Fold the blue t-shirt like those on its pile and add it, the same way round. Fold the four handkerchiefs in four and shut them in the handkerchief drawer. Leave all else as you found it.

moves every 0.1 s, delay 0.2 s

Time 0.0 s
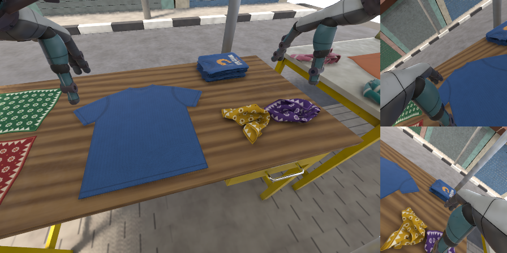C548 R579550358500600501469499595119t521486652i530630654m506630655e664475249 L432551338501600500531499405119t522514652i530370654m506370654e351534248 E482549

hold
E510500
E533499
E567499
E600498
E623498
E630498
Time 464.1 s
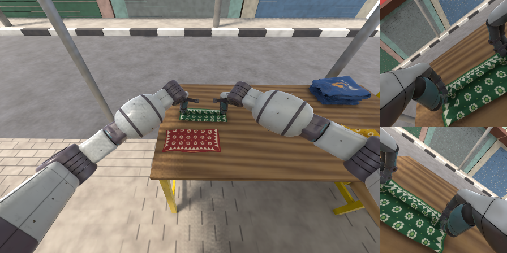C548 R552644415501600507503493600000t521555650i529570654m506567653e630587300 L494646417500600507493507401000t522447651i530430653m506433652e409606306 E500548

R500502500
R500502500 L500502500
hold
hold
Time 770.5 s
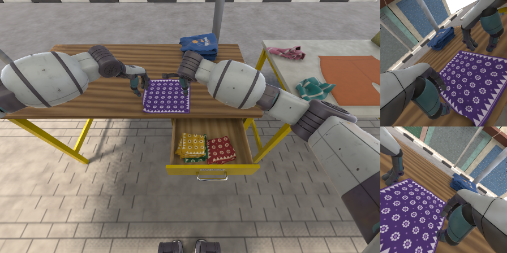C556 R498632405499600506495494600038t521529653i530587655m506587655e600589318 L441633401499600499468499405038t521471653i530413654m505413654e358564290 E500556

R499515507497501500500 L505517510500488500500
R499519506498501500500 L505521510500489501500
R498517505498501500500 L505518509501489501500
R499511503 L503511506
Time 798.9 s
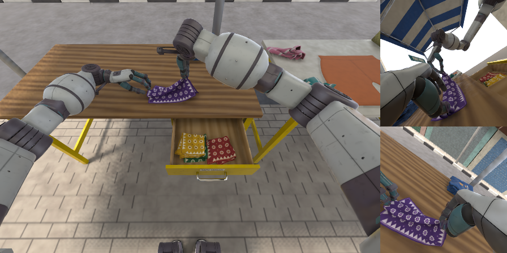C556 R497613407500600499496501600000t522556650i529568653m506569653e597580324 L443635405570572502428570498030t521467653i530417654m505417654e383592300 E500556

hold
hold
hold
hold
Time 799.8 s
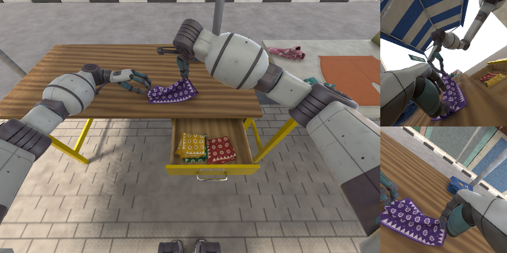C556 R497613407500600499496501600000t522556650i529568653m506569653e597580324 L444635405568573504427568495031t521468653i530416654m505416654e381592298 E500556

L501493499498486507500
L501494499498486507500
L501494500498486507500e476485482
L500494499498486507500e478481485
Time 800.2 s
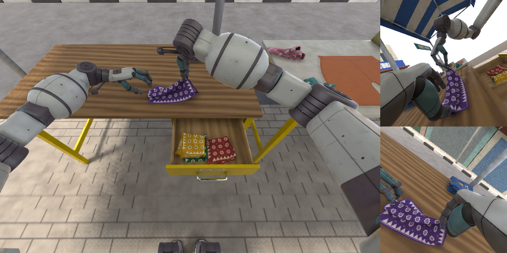C556 R497613407500600499496501600000t522556650i529568653m506569653e597580324 L443633405558580512423559478052t521478653i530406654m505405654e370590289 E500556

L500493499498486507500
L501493500498486507500
L501495500497486507500
L501495500497486507500
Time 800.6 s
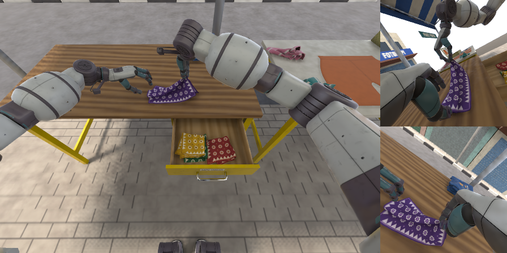C556 R497613407500600499496501600000t522556650i529568653m506569653e597580324 L443632406546587519423550461055t521479653i530405654m505404654e362583283 E500556

L501494500498486507500
L502495500498486507500t500502500i500499500m500499500
R500500500 L504497501496486506500t500505500i500495500m500495500e493468507
R500501500 L507500502494485504500t500507500i500493500m500494500
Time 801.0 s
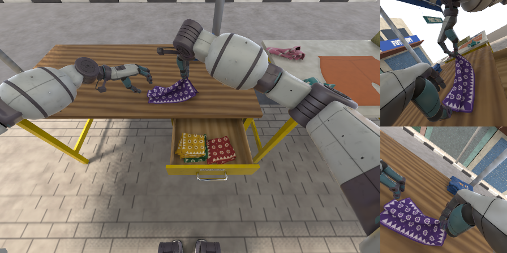C556 R497613407500600499496501600000t522556650i529568653m506569653e597580324 L443630406532592523428540443055t521479653i530405654m505404654e356573281 E500556

R500502501 L510502503493485504500e502483511
R499502501 L510502503493485504500e505498509
R499501500 L510502504493484504500e508506509
R499501500 L509503504493483504500
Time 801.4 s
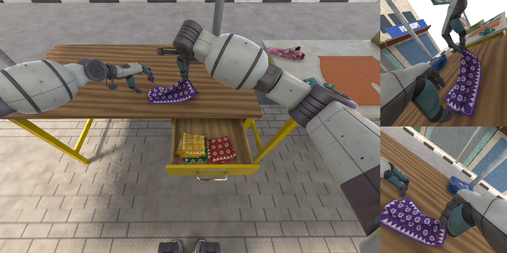C556 R497614407500600499496501600000t522556650i529568653m506569653e597580324 L445630407521595521439530427066t521485653i530398654m505399654e354563285 E500556

R499501500 L509502504494483504500
R500502500 L509503504493484505500
R500502501 L509503504493484505500
L510502505493484504500
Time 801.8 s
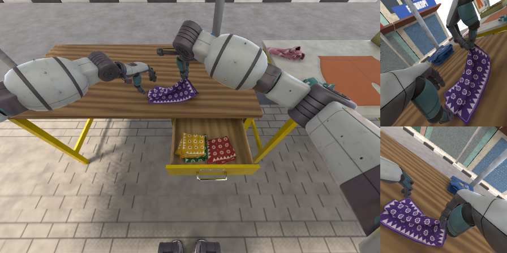C556 R496614407500600499496501600000t522556650i529568653m506569653e596581324 L449631408512598515457519412068t521486653i530398654m505398654e358566289 E500556

R499502500 L509503504493484504500
R499502500 L509504504493484505500
R497506502 L511517503494486504500e520507519
R496511503 L511531502495489502500e520512515
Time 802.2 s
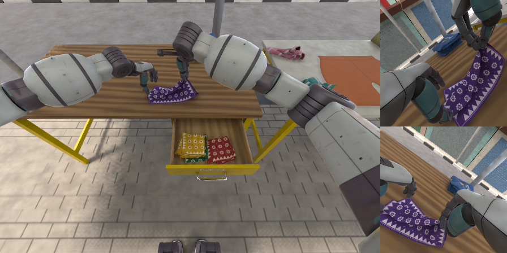C556 R496615407500600499496501600000t522556650i529568653m506569653e596581324 L452632409504600507477507403068t521486653i530398654m505398654e365568296 E500556

R496510502 L507528501496494501500
R498503502 L503512500
hold
hold
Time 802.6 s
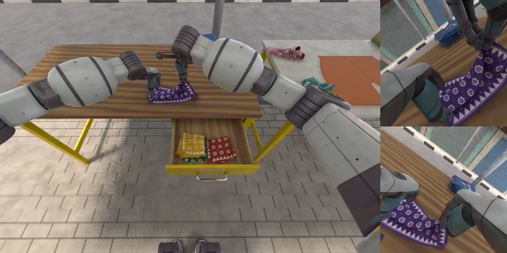C556 R495618408500600499496501600000t522556650i529568653m506569653e594582324 L456642410500600499493499400068t521486653i530398654m505398654e372572301 E500556

hold
hold
L500501501
R500501500 L501501501
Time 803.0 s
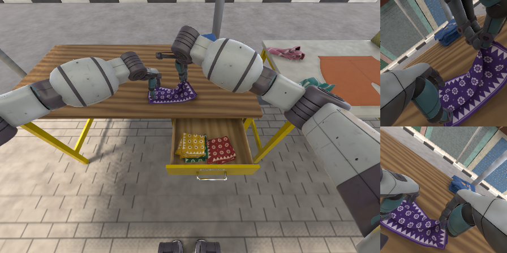C555 R495618408500600499496501600000t522556650i529568653m506569653e594582324 L456642410500600499493499400068t521486653i530398654m505398654e372573302 E500556

hold
hold
hold
hold
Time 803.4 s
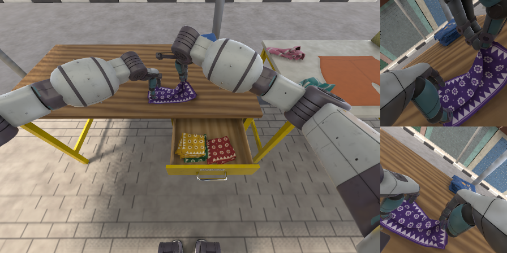C556 R495618408500600499496501600000t522556650i529568653m506569653e594582324 L456642410500600499493499400068t521486653i530398654m505398654e373573302 E500556

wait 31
L499502494501500500500
L499504489
R500500500 L499505490
L500505496
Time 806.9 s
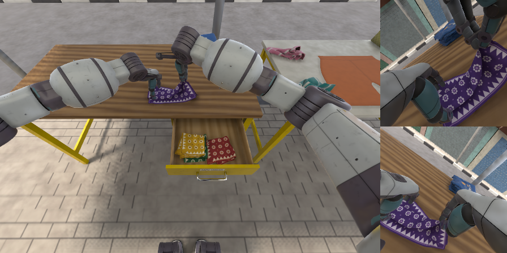C556 R495618408500600499496501600000t522556650i529568653m506569653e594582324 L456643409500600500493500400068t521486653i530398654m505398654e372573301 E500556

L500505500
L500505501
L500503500
hold
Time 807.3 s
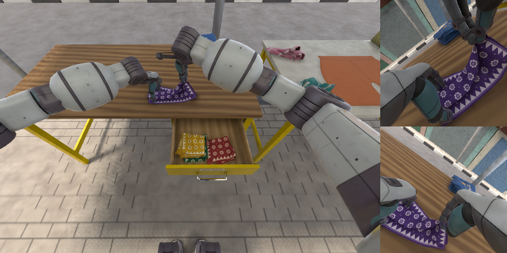C556 R495618408500600499496501600000t522556650i529568653m506569653e594582324 L456645407500600500493500400068t521486653i530398654m505398654e371574300 E500556

hold
hold
hold
hold
L500501500
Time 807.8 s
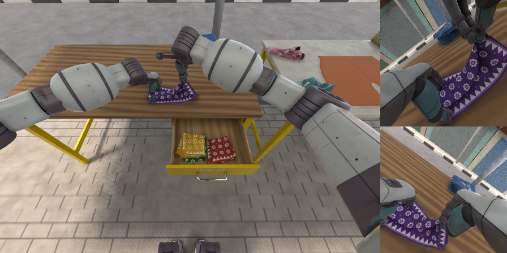C556 R495618408500600499496501600000t522556650i529568653m506569653e594582324 L456645407500600500493500400068t521486653i530398654m505398654e371575300 E500556

L500502500
L500503500
L500504500
L500504500
L500504500
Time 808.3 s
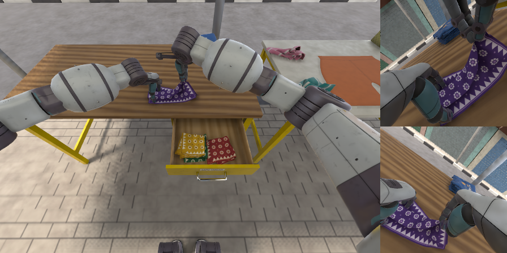C556 R495618408500600499496501600000t522556650i529568653m506569653e594582324 L456646407500600500493500400068t521486653i530398654m505398654e371575300 E500556

L500504500t501500500
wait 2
L500504500
Rm500494497 Lm501499501
Lt501499501
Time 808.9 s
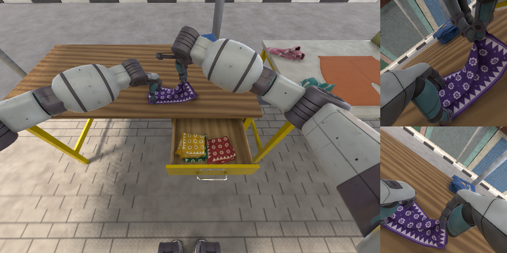C555 R495618408500600499496501600000t522556650i529568653m506569653e594582324 L456647407500600500493500400069t521487653i530398654m506398654e372575300 E500556

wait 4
Lm500498500
Lt502502499i500498500m500495500
hold
Lt502504499i500496500m500494500
Lt501505500m500493500
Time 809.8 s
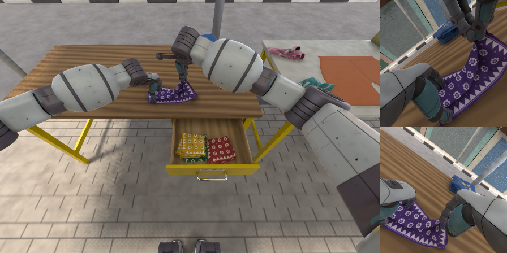C555 R495618408500600499496501600000t522556650i529568653m505569653e594582324 L456646407500600500493500400070t521487653i530397654m506396654e372575300 E500556

Lt501505500i500497500
L500503500500499500500t501505501m500495501
L500504500
L500504499500500500500m500499501
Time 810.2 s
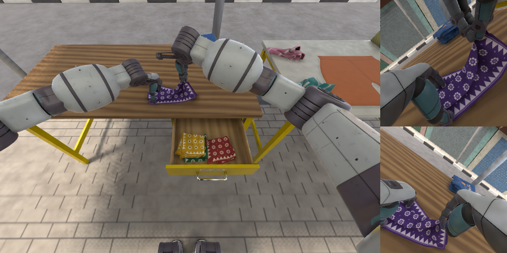C556 R495618408500600499496501600000t522556650i529568653m505569653e594582324 L456647407500600500493500400079t522491653i530393654m506391654e372575300 E500556

Lt500504500i500497500m500497500
hold
Lt500506499i500495500m500495500
Lt500506499i500497500
Lt500507499i500496500m500494500
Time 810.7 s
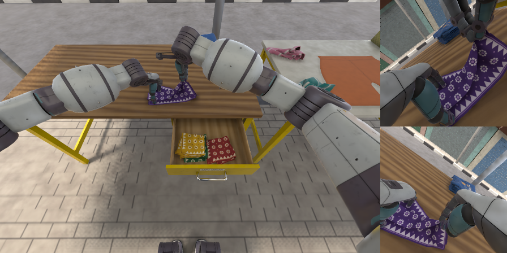C556 R495618408500600499496501600000t522556650i529568653m505569653e594582324 L456646407500600500493500400085t522495653i530391654m506388654e372575300 E500556

Lt500506500i500497500m500494501
hold
L499504500t500501500
Lt500502500i500497500m500495500
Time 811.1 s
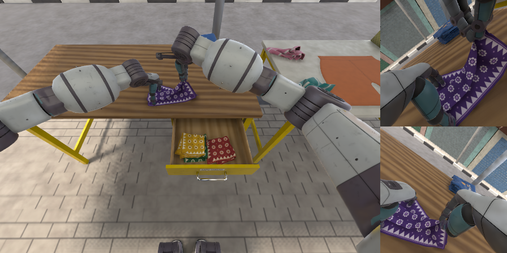C556 R495618408500600499496501600000t522556650i529568653m505569653e594582324 L456647407500600501493501400097t522502653i530386654m506384654e372576300 E500556

hold
Lt499504500i500495500m499494500
L500504500m499495500
Lt499503500i500496500m500495500
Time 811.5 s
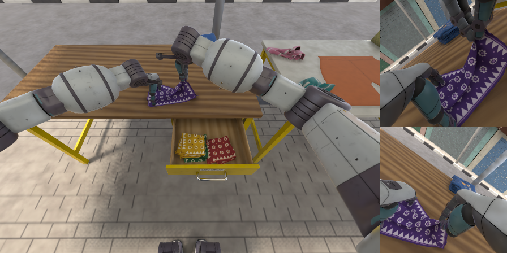C555 R495618408500600499496501600000t522556650i529568653m505569653e594582324 L456647407500600501493501400103t522505653i530383654m506379654e371576300 E500556

Lt500503500i500497500m500495500
Lt500504500i500496500m500495500
Lt500504499i500497500m500495500
hold
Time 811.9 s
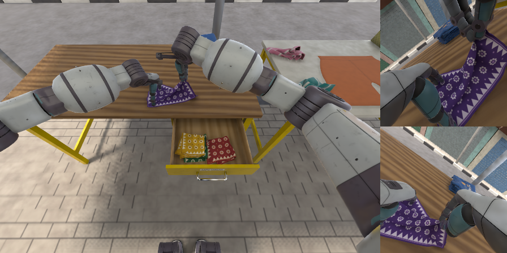C556 R495618408500600499496501600000t522556650i529568653m505569653e594582324 L456647407500600501493501400113t521509653i530378654m505374654e372576300 E500556

hold
L500504500t501503499i500497500m501497500
hold
Lt501501499m501498501
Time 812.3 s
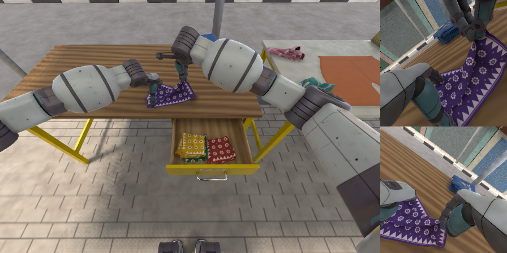C556 R495618408500600499496501600000t522556650i529568653m505569653e594582324 L456647407500600501493501400119t521512652i530375654m505371654e372576300 E500556

L500504499t501498500m500500501
Lt501498500i500499500m500500501
Lt501497500i500498499m500499500
Lt502496501
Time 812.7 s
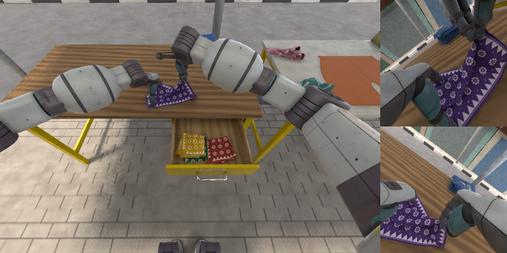C556 R495618408500600499496501600000t522556650i529568653m505569653e594582324 L456647407500600501493501400119t522513651i530373654m506368654e372576300 E500556

hold
Lt501497501m500500501
L499504501m500501501
hold
Lm500501500
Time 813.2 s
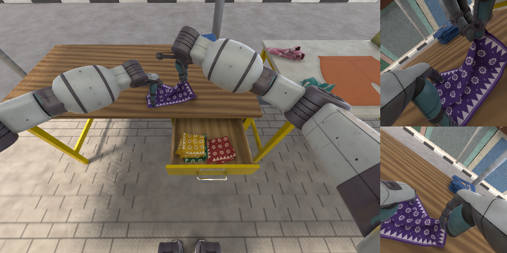C555 R495618408500600499496501600000t522556650i529568653m505569653e594582324 L456647407500600501493501400119t523511651i530371653m506368654e372576300 E500556

L500505500t500499500
Lm500501500
Lt499499500
hold
L500504500
hold
Lm500502500
Lt499498501
hold
L499504499
Lm501502501
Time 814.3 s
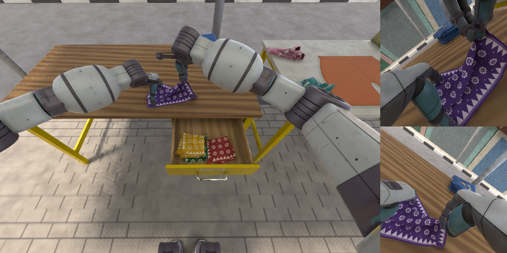C556 R495618408500600499496501600000t522556650i529568653m505569653e594582324 L456647407500600501493501400119t522510651i530371653m506369654e372576300 E500556

hold
Lt499499500
Lt499498500
Lt499499500
hold
Lm500503501
hold
hold
hold
Lm499503501
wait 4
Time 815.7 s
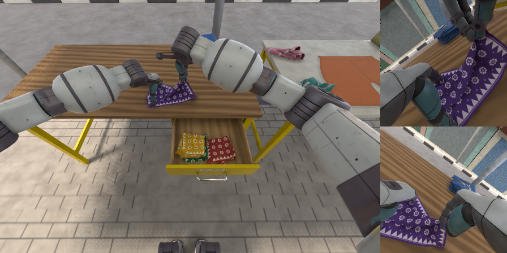C556 R495618408500600499496501600000t522556650i529568653m505569653e594582324 L456647407500600501493501400119t522509652i530371653m506370655e372576300 E500556

L499504500m500503500
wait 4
L499505499
hold
L499504499
hold
Lt500498501
Lm500502501
L500505499
Lt500499500
hold
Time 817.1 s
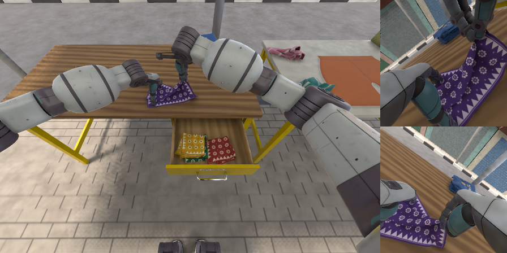C556 R495618408500600499496501600000t522556650i529568653m505569653e594582324 L456647407500600501493501400118t522509652i530371653m506370654e372576300 E500556

L499505500
L499504500
hold
hold
L500505499
hold
hold
Lm501501500
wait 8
Lt501500500
Lm500501500
hold
hold
Lm500501501
hold
hold
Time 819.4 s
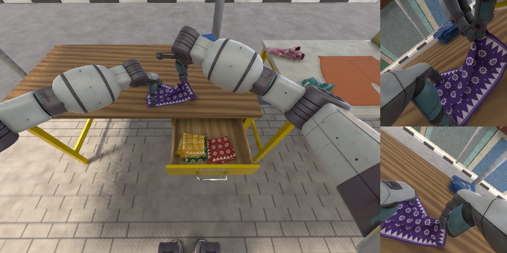C555 R495618408500600499496501600000t522556650i529568653m505569653e594582324 L456647407500600501493501400118t522509652i530371653m506370654e372576300 E500556

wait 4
L500499500t500495502i500503501m500507500
L500496500t500498500i500501501m500504500
L500494500499500500500m500502500
L500492500t499497501i500504501m500501500
L499493500t499495501i500508501m500504500
